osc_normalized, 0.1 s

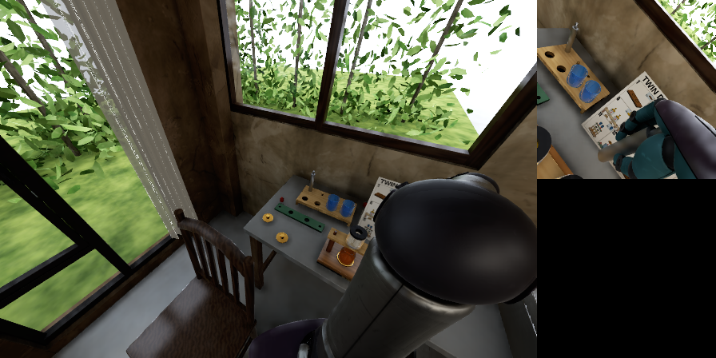R 356 -347 1071, 0 0 -100, 93 -38 0, 13, tips 15 32 124, 24 61 126, 6 60 125, -10 43 56, -22 42 51. Base. Camera 26 140 1529, 78 -11 -62, -14 -99 0

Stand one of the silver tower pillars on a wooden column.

[-0.130, -0.021, -0.037, 0.000, 0.000, 0.000, 0.99, 0.000, 0.000, 0.000, 0.000, 0.000, 0.000, 0.000, 0.000, 0.000, 0.000, 0.000, 0.000, 0.000, 0.000, 0.000, 0.000, 0.000, 0.000]
